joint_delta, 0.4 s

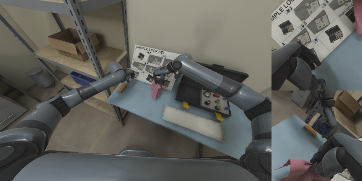R joints 46 60 -47 105 87 -58 -21, 580 -131 168, 0 1 -100, 39 92 0, 0, tips 15 35 124, 24 49 125, 6 49 124, -14 43 56. L joints 44 39 -53 91 41 -50 25, 663 71 100, 7 -4 -100, -84 53 -8, 34, tips 17 -22 123, 26 -72 125, 6 -72 124, -15 -72 121. Torso joints 698. Base. Camera 125 3 645, 61 3 -79, 4 -100 0

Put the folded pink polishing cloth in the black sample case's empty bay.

R486537541428585469380500t505534485i498481491m500486492r500500500 L500500500499500500500500t500500500i500500500m500500500r500500500 B500500500
